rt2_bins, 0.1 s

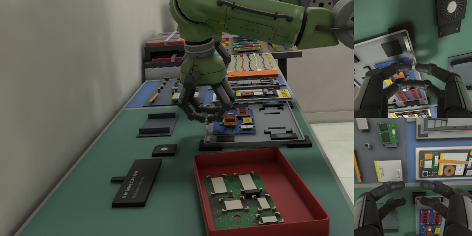R 481 -153 75, 0 0 -100, -100 1 0, 28, tips 19 -22 131, 18 22 131, -18 22 131, -18 -22 130. L 467 125 39, -6 -18 -98, 96 -29 0, 5, tips 18 11 130, 18 -10 131, -18 -6 129, -18 7 129. Base. Camera 419 1044 324, 12 -95 -29, -99 -10 -8

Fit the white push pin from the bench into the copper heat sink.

0 128 128 128 128 128 128 200 128 128 128 128 128 128 128 128 128 128 128 128 131 127 129 128 128 113 255 128 128 128 128 128 128 128 128 128 128 128 128 128 128 128
